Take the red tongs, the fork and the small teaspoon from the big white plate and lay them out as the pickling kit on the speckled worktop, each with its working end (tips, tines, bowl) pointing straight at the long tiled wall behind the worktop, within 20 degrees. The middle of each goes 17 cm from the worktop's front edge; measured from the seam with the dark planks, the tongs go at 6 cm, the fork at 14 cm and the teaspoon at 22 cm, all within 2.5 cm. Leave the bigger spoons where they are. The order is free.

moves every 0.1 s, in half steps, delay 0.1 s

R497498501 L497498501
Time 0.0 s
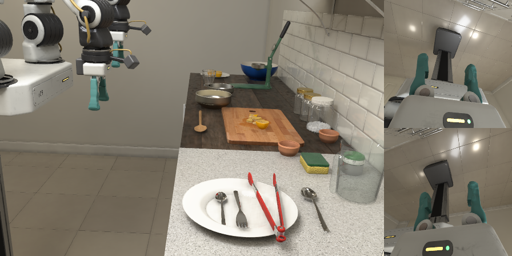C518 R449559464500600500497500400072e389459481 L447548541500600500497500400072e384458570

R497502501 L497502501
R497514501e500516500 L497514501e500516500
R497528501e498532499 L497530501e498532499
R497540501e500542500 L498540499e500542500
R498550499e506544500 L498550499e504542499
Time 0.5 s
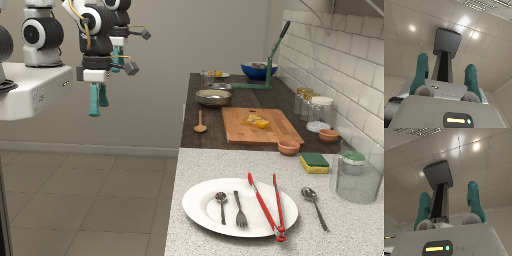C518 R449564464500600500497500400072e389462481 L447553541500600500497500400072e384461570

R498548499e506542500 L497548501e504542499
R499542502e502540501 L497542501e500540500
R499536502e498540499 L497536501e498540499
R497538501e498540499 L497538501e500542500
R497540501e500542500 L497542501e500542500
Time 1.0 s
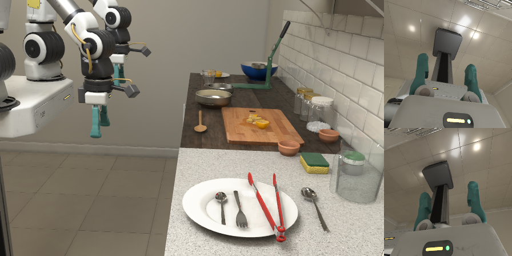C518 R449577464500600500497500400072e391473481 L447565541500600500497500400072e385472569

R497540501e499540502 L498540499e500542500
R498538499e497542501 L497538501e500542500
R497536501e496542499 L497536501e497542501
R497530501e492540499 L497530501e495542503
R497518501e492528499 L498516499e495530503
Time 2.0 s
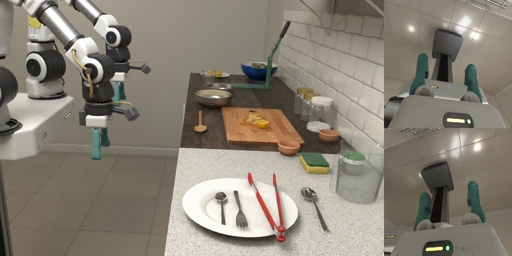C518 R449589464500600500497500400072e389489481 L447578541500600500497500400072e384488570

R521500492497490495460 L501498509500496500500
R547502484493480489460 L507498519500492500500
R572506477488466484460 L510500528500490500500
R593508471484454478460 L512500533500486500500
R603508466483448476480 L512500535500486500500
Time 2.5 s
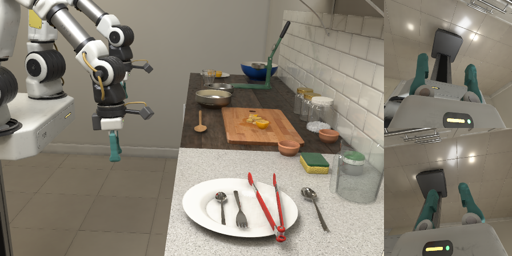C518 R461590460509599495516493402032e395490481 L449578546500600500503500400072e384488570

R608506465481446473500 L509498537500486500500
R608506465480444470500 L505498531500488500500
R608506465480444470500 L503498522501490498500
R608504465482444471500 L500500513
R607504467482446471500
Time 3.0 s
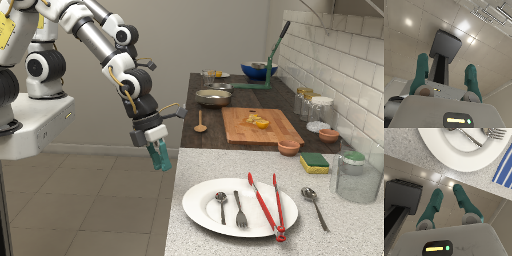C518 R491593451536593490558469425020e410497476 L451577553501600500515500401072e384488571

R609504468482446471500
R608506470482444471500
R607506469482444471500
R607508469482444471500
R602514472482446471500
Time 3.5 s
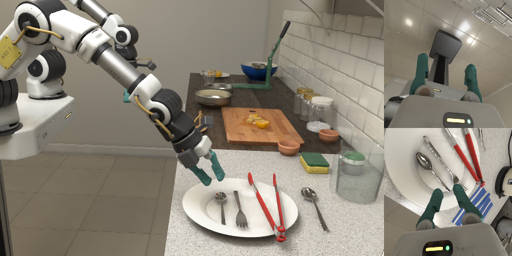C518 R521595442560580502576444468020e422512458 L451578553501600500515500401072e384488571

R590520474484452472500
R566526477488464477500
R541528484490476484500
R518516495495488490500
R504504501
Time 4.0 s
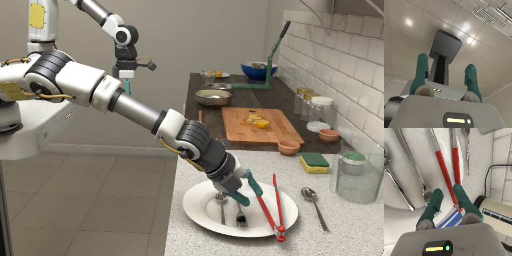C518 R539602436570570516570429501020e430539445 L451578553501600500515500401072e384488571

hold
hold
L499498502
hold
R497496503
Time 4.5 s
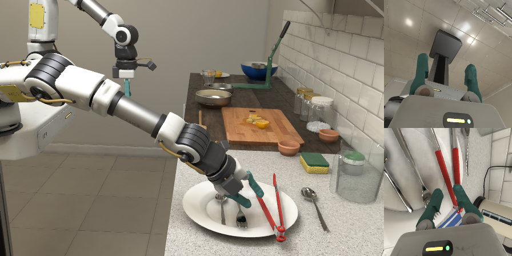C518 R540602436571569516569428501020e430541444 L451578553501600500515500401072e384488571

hold
hold
hold
R507508504
R518518508
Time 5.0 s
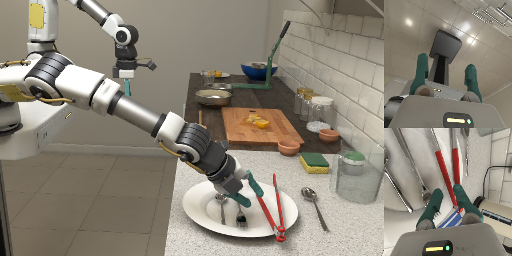C518 R540602436571569516569428501020e430540444 L451578553501600500515500401072e384488571

R524522510
R523522507
R519518506
R515514507
hold
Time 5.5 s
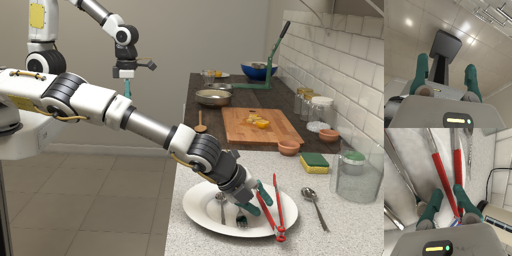C518 R546609438571569516570428501020e436551450 L451578553501600500515500401072e384488571

hold
R497496501
R497496501500502500480
hold
hold
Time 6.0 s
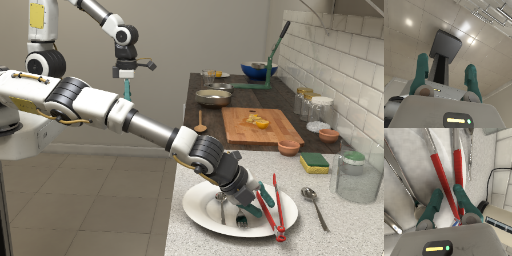C518 R547609438571569515570428501020e437554451 L451578553501600500515500401072e384488571

hold
hold
hold
hold
hold
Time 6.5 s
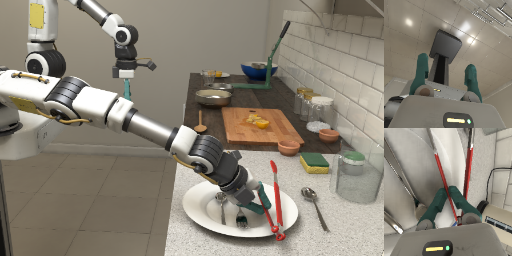C518 R547609438571569515569428501003e437554451 L451578553501600500515500401072e384488571

hold
hold
R494482511
R488466524502504501500
R482456549509514505500
R475458576518526510500
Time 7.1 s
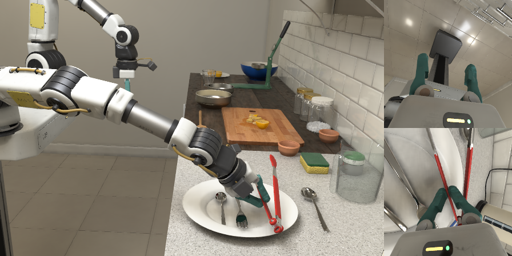C518 R546605441571569514570429498003e435548450 L451578553500600500515500401072e384488571

R474470601523536514500
R478482615526542517500
R478486619528544517500
R480486622529546516500e506456619
R478488619527546515500
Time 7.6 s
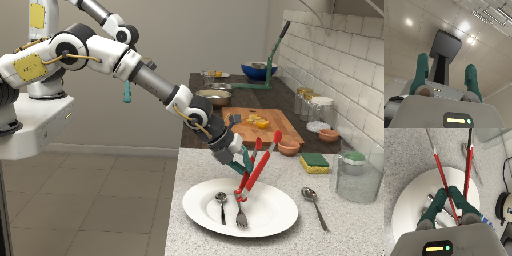C518 R540599470565576506570444456003e436526467 L451578553500600500515500401072e384488571

R480486622527544515500
R479486624527544515500
R479488624527544515500
R479490624529544516500
R478492621529544516500
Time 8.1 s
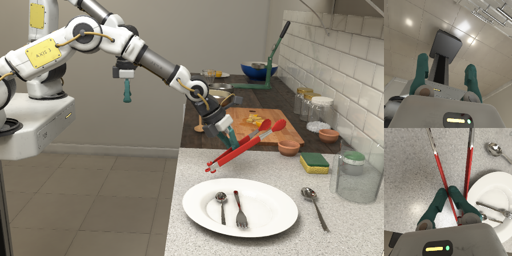C518 R535597502555583501549469418003e434522496 L451578554501600500515500401072e384488571

R478492621527544515500
R479498617527542515500
R479520605525540512500
R482542581520532509500
R488550551513520504500
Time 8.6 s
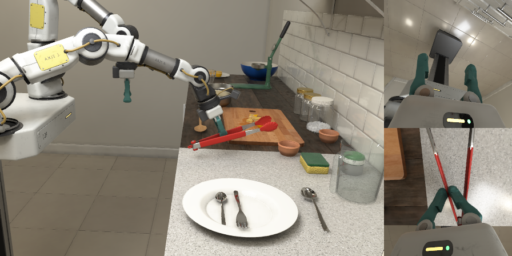C518 R530599533544590502514495401003e433531512 L451578554501600500515500401072e384488571

R496548524506506502500
R504540508
R508536501
R507532498
R504530499501500498511
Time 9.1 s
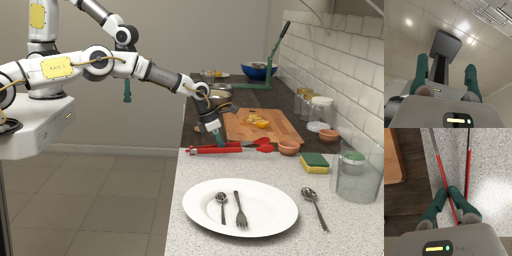C518 R530611538542591503509500400003e435543515 L451578554501600500515500401072e384488571

R502516501
R499504497
hold
hold
hold
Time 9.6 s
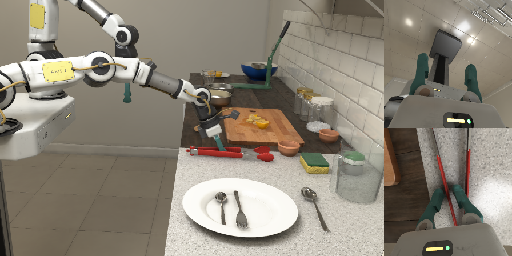C518 R531615538542591504509500400017e436547514 L451578554500600500515500401072e384488571

hold
hold
hold
R497498497
R497498495
hold
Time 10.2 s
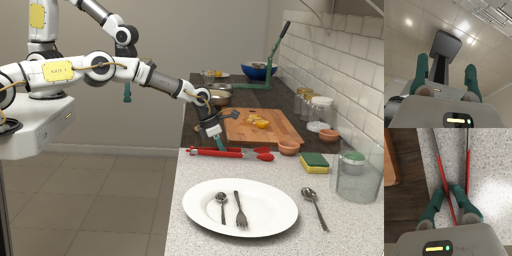C518 R531615538542591504509500400017e436546514 L451578554501600500515500401072e384488571

hold
R496498499
R494494498
R490476497
R484456491500498500500
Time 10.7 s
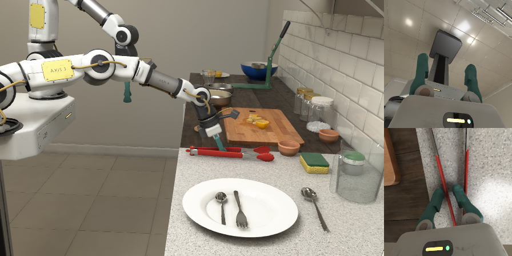C518 R531614538542591504509500400017e436545514 L451578554501600500515500401072e384488571

R477444461497484497500
R475446427492468493500
R477464400488454492500
R483486383487448489500
R487496378487444489500
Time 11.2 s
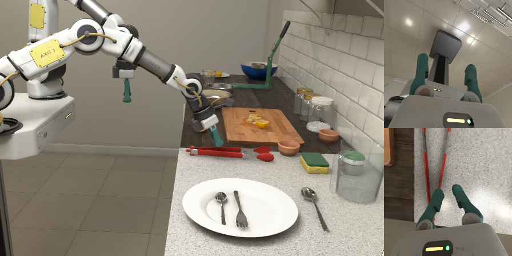C518 R525603521546588510535492407017e432524507 L451578554501600500515500401072e384488571

R487498376487444489500
R487496378487444489500e500482389
R487496378485444489500
R486498380487444489500
R487498378487444489500
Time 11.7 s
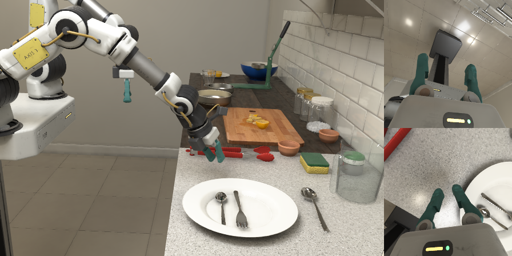C518 R522602488546586522575475438017e432516478 L451578554501600500515500401072e384488571

R487498378487444487500
R487500378487444487500
R489502385487448489500
R492506401489454490500
R498516428492468493500
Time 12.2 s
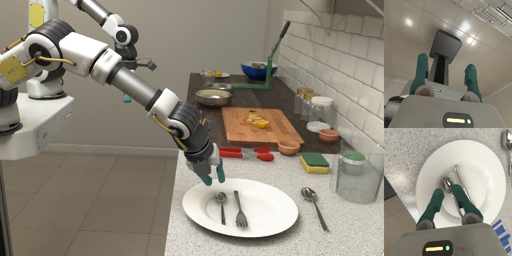C518 R519603456541585535591462486017e428524452 L451578553501600500515500401072e384488571

R505522459495484496500
R503514484
R501502498
hold
R497498503
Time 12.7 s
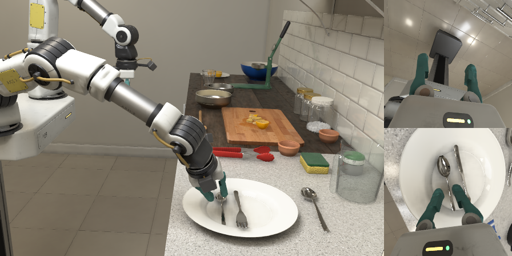C518 R520606447539585537591460497017e429532447 L451578553501600500515500401072e384488571

R499500504
R504510506
R511520510
R513524513
R511524512
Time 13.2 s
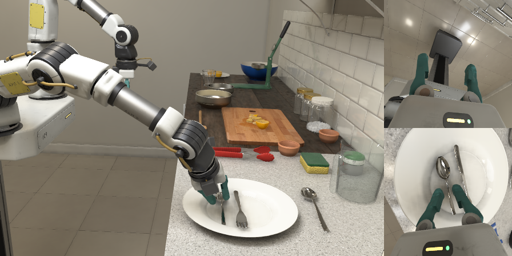C518 R522610448538585537592460497017e431535448 L451578553501600500515500401072e384488571

R509518511
R506514508
R503508505
R501506504500498500483
hold
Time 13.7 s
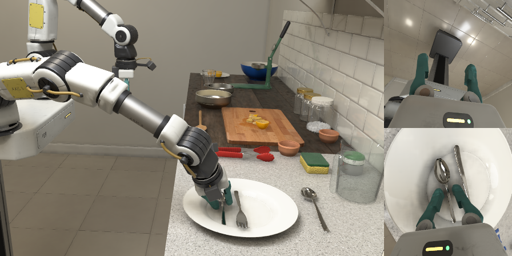C518 R524613450539585536591460497017e433540449 L451577553501600500515500401072e384487571

hold
hold
hold
hold
R495502503500500500500
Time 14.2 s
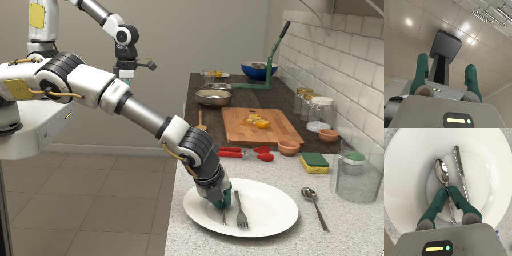C518 R524614450538585537591459498001e434540449 L451578553501600500515500401072e384488571

hold
hold
R493482502
R492464506500504500500
R496452518504520501500
R500452532510536503500
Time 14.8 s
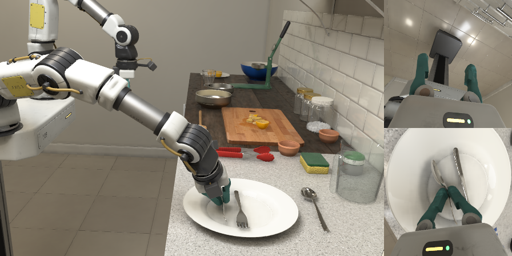C518 R524611451539585536591459497001e432536449 L451578553500600500515500401072e384488571

R505464537511544504500
R511476539513548504500
R512486542513552504500
R512492542511552504500
R514492542511552504500
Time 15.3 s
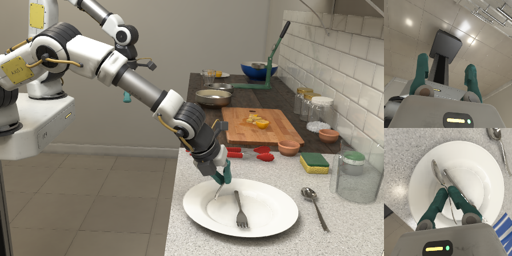C518 R526603460549583527583465456001e431524456 L451578553500600500515500401072e384488571

R514494542511550506500
R514496542513552506500
R512498542513554504500
R512496542511552504500
R512496542511552504500
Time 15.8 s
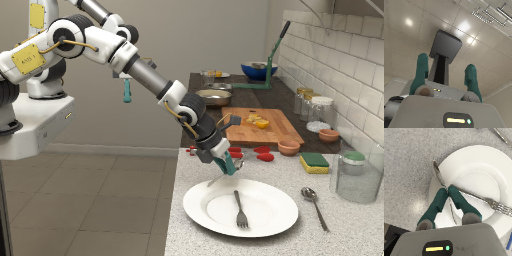C518 R530602471555583511552476418001e434520473 L451578553501600500515500401072e384488571

R512496542511552504500
R512498540511552504500
R514500542511552504500
R512502542513552504500
R512504540513552504500
